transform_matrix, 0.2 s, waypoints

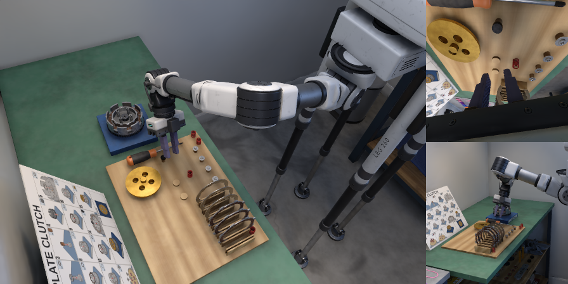R 697 -160 107, 9 50 -86, -94 -25 -24, 25. Base. Camera 932 410 933, -35 -52 -78, -87 49 7
matrix: 0.334 -0.938 0.090 0.697 -0.830 -0.248 0.500 -0.160 -0.447 -0.242 -0.861 0.107; gripper: 0.025
base: 0.000 0.000 0.000

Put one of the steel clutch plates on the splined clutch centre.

matrix: 0.257 -0.958 0.126 0.690 -0.798 -0.137 0.588 -0.106 -0.546 -0.252 -0.799 0.101
